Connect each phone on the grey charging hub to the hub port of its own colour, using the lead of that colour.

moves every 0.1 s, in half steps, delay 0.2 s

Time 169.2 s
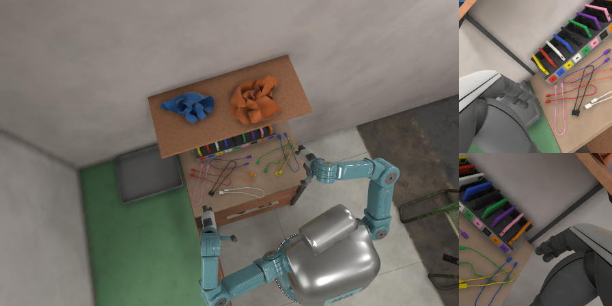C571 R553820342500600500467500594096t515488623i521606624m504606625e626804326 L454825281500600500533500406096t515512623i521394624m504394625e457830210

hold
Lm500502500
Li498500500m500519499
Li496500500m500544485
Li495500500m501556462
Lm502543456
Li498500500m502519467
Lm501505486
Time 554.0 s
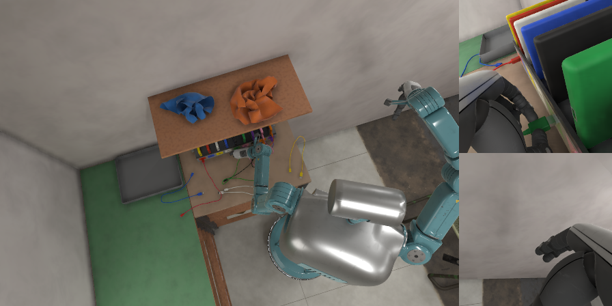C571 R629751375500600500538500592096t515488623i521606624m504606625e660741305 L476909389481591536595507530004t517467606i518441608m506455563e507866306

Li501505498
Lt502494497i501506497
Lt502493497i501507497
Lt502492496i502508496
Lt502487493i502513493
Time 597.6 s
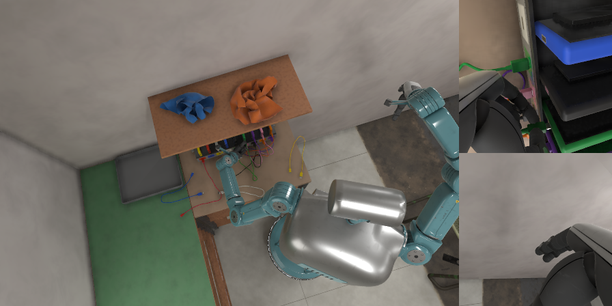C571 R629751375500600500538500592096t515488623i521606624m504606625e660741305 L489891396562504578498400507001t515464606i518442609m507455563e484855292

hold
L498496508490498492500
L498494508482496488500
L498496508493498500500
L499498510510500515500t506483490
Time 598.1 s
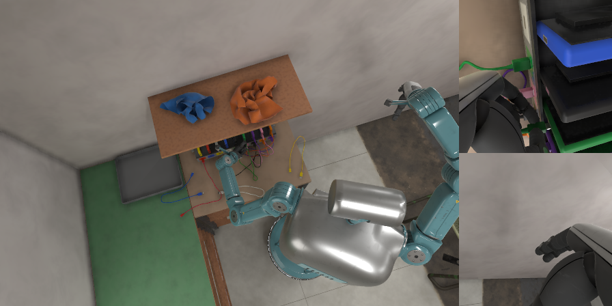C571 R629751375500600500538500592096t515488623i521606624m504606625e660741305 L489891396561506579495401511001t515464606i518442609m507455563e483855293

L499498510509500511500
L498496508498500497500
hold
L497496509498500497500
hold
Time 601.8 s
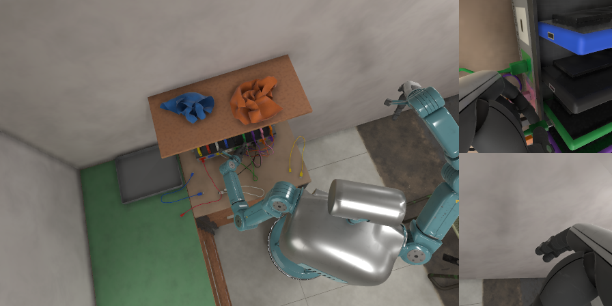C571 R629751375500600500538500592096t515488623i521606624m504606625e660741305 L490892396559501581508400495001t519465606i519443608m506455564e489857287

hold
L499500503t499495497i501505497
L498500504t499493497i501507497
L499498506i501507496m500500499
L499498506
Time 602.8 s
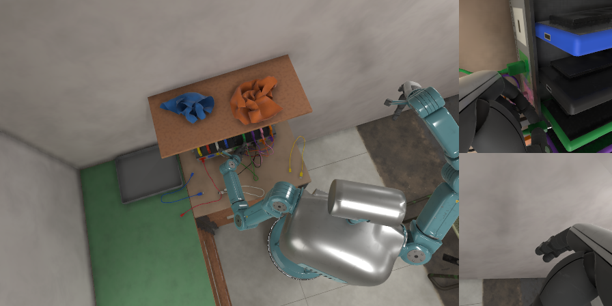C571 R629751375500600500538500592096t515488623i521606624m504606625e660741305 L489892396558501581508400495001t518465606i519443609m507455563e488857288

Lt502485492i502514491
hold
Li499514491
Lt503486492
hold
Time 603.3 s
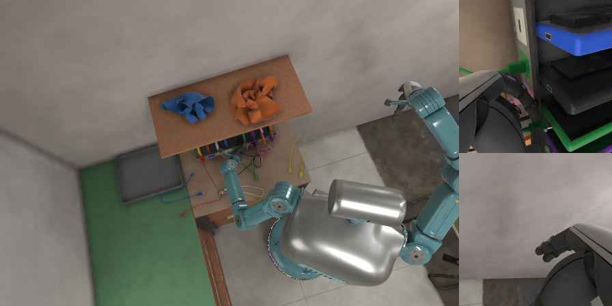C571 R629751375500600500538500592096t515488623i521606624m504606625e660741305 L489892396558501581508400495000t517464606i522443609m507455563e488857288

hold
hold
hold
L501500502494498494500t503484490i503516489
L501498502487496487500t504482489i504517488
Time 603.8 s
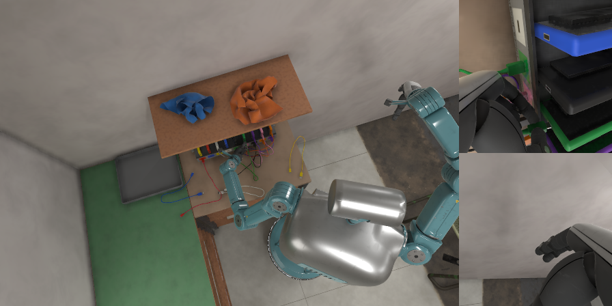C571 R629751375500600500538500592096t515488623i521606624m504606625e660741305 L489892396558501581508400495001t517465606i518442609m507455563e488857288

L501498502483496485500
L501498504483496485500
L499500503489496491500
L499500503495498496500
hold
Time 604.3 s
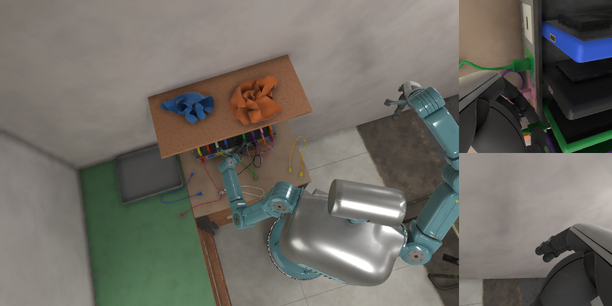C571 R629751375500600500538500592096t515488623i521606624m504606625e660741305 L489891397556504583497400507001t517465606i518442609m507455563e486856290

hold
hold
hold
L500502500
hold
L499502503
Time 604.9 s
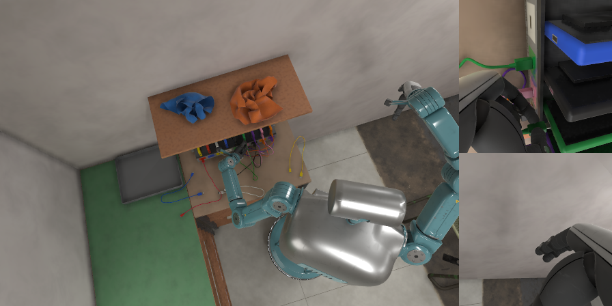C571 R629751375500600500538500592096t515488623i521606624m504606625e660741305 L489891397556504583497400508001t517465606i518442609m507455563e486856290

hold
L499502506
hold
hold
hold
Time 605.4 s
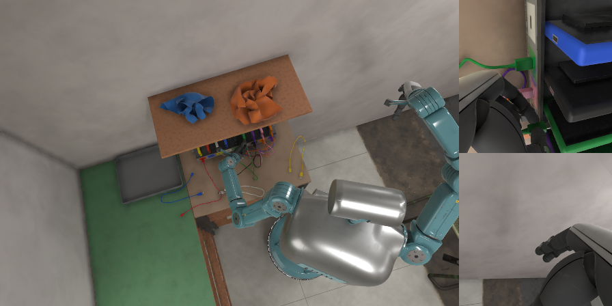C571 R629751375500600500538500592096t515488623i521606624m504606625e660741305 L489891397556504583497400508001t517465606i518442609m507455563e486856290

hold
L499502503
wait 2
L499502506499500498500
L497500507496500493500
L497500507493500490500
L497502507502500503500
L497502507514500517500
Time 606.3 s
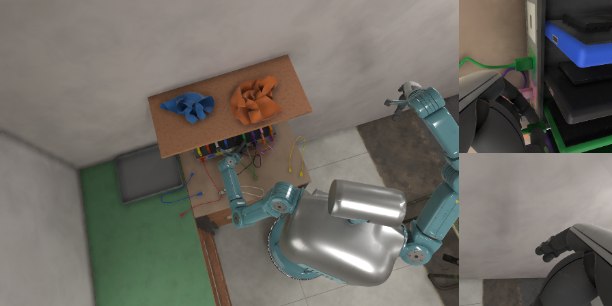C571 R629751375500600500538500592096t515488623i521606624m504606625e660741305 L489891397556504583494401509001t517465606i518442609m507455563e485856291

L499502506508500512500
L499500506498500497500
L499498506494500492500
hold
hold
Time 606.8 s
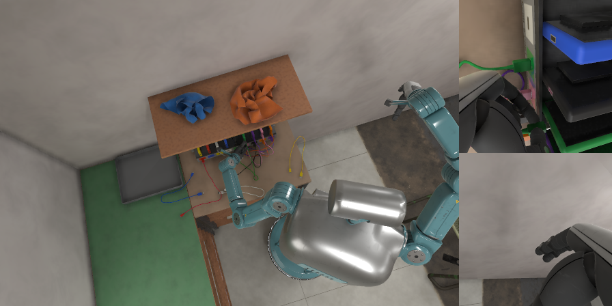C571 R629751375500600500538500592096t515488623i521606624m504606625e660741305 L489892397556504583497400507001t517465606i518442609m507455563e486856290

L497498507497504502500
L497498509492506503500
L497500509500504500500
L497500509508502497500
L497498509497500502500
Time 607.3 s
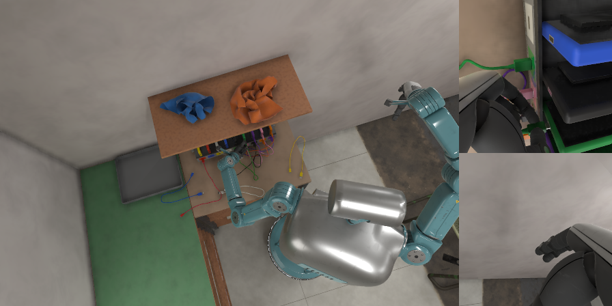C571 R629751375500600500538500592096t515488623i521606624m504606625e660741305 L489892397558507581497401510001t517465606i518442609m507455563e484856292

L498494511481500508500
L498496511489500505500
L497500509506500498500
hold
L498500508
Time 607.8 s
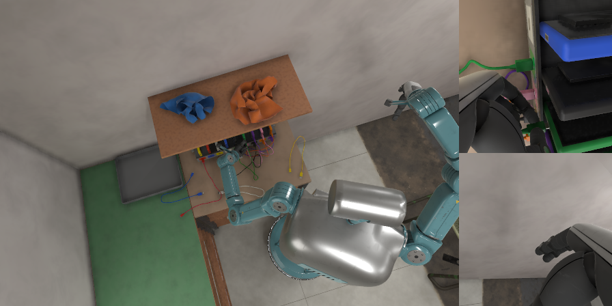C571 R629751375500600500538500592096t515488623i521606624m504606625e660741305 L489892397558512580500401515001t517464606i518442609m507455563e482854293

hold
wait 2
L498498508499498498500
L499498510496496498500
L498496511493498493500
L498496511492500491500
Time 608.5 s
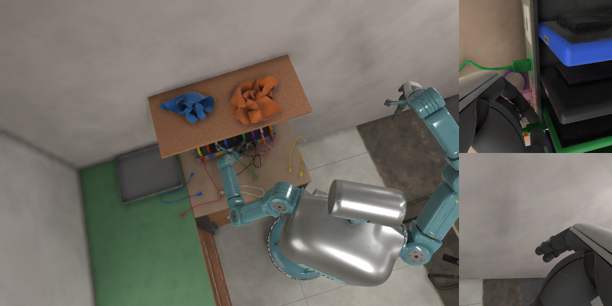C571 R629751375500600500538500592096t515488623i521606624m504606625e660741305 L489892397558509581498401512001t517464606i518442609m507455563e483855292

L498498511503500505500t505483491
L499500513514500517500
L499500513509500511500
L498498511499500496500
hold
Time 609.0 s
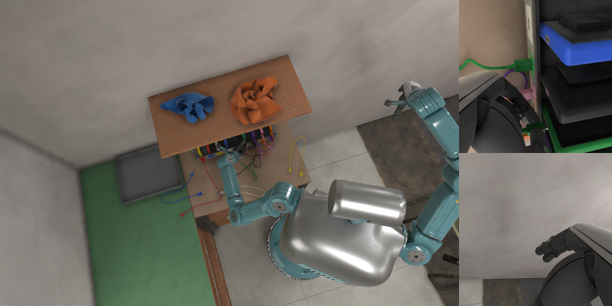C571 R629751375500600500538500592096t515488623i521606624m504606625e660741305 L489892397557510582501401511001t517464606i518442609m507455563e484855292

hold
hold
hold
L497498514500500500500
L496496515
L497496517
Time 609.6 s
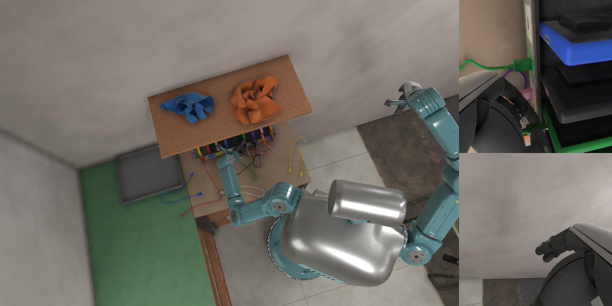C571 R629751375500600500538500592096t515488623i521606624m504606625e660741305 L489892397557509581498401513001t517464606i518442609m507455563e483855293

L497496514
L497496514
L497496517
hold
hold
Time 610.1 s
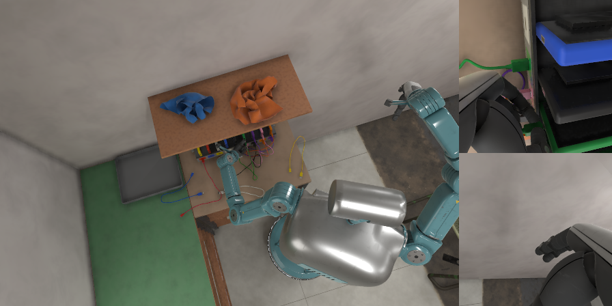C571 R629751375500600500538500592096t515488623i521606624m504606625e660741305 L489891398557510581497401514001t517464606i518442609m507455563e483855294

hold
hold
hold
hold
L498498508t504485493i504517489
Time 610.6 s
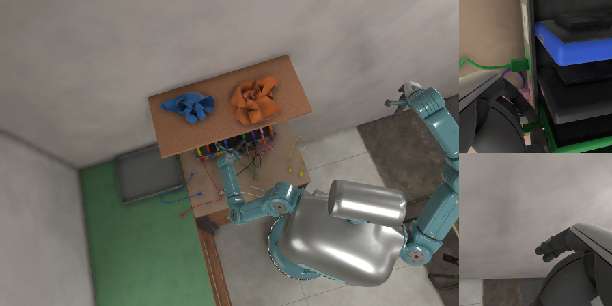C571 R629751375500600500538500592096t515488623i521606624m504606625e660741305 L489891398557510581497401514000t517464605i518442609m507455563e483855294

L499500503t502493497i502508495
L499500503t500501500i500500501
L500500500i500499500
L503500493503504501500t500502500i499498500
L507500488507508500500t500503500i499497499
L509502482508512502500t500503501
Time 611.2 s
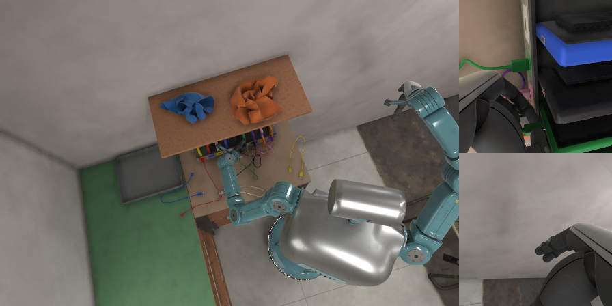C571 R629751375500600500538500592096t515488623i521606624m504606625e660741305 L489891398558509581498401512002t517466606i518440609m507455563e483855293

L509502477508514502500t500501500
L509502477509514499500t500499500
L508502483507510500500t501498500i501504499m500501512
L505502489504506499500t501496500i501506499
hold
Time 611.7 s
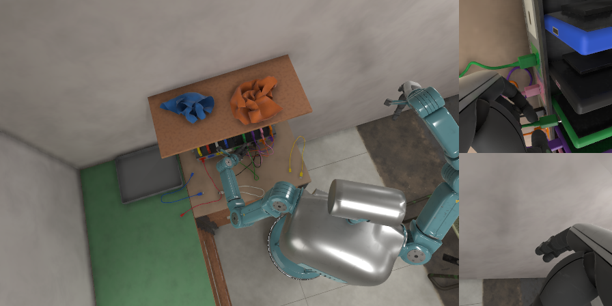C571 R629751375500600500538500592096t515488623i521606624m504606625e660741305 L491892393566503575499400505005t517467606i518438609m507455563e484855290

L499500503t500497501i501505500
Li501505500
Li500505500
L499502503t500498499i500505499
Lt500497500i499500500
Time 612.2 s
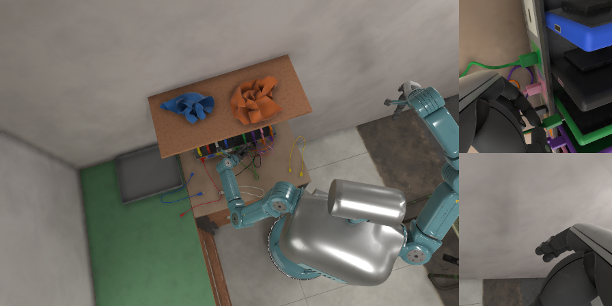C571 R629751375500600500538500592096t515488623i521606624m504606625e660741305 L492892392567502574499400504000t518463607i519446608m507456575e484855290

Lt500499499i500502499
Lt501496498i501504498m500500498
Li501505497m500500497
Lm500500497
Lt501495497i501505497m500500497
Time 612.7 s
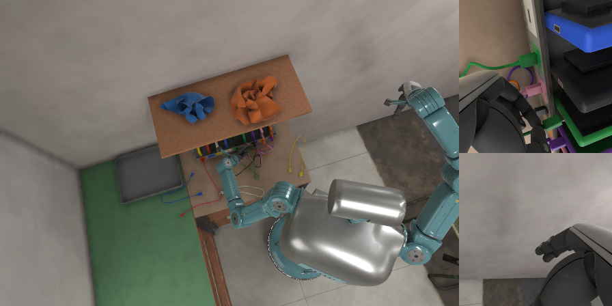C571 R629751375500600500538500592096t515488623i521606624m504606625e660741305 L492892393567502574499400504000t518463607i519448608m507456573e484855290

Li501506497
L500500500t501496498i501503498
Lt500500499i500498499m500500502
L502500499t500503500i499493500
L503498501t500504500i499492500
L504498502m499500502
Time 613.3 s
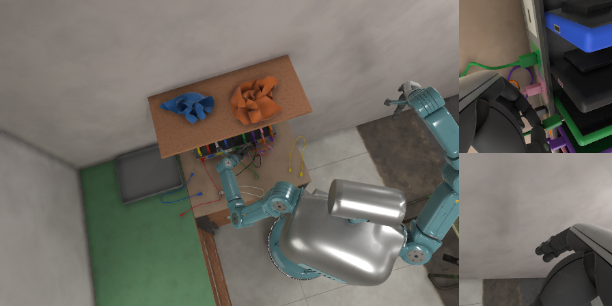C571 R629751375500600500538500592096t515488623i521606624m504606625e660741305 L492892393567502574499400504000t518462606i519447608m507456571e484855290

L506498501t500498500i500502500e494496499
L504498502t500495500i500505500m500500502
Lm500500501
L499500503
Li500499499
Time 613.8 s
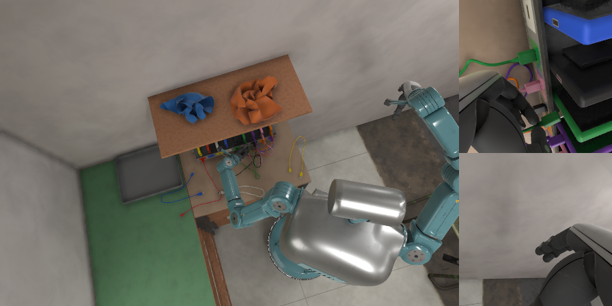C571 R629751375500600500538500592096t515488623i521606624m504606625e660741305 L493891393567502574499400504000t518463606i518443608m506457574e484855290

hold
Lt500497500i500499500
Lt500496500
Lt500499499i500502499
Lt501496497i501506497m500500497
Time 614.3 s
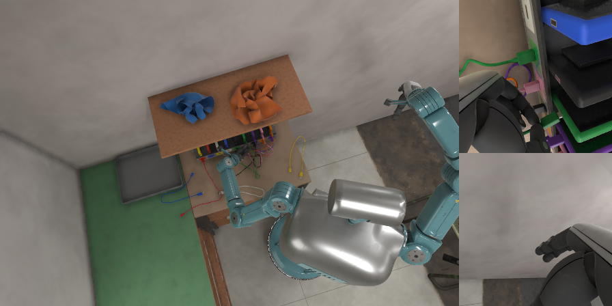C571 R629751375500600500538500592096t515488623i521606624m504606625e660741305 L492891393567502574499400504000t518459606i519443608m506456574e484855290

hold
Lt501497498i501505498m500500497
Li501504498m500500498
Lt500498499i500502499m500500499
L500500500t499500500i500499500m500500501
Lt500501500i500498500
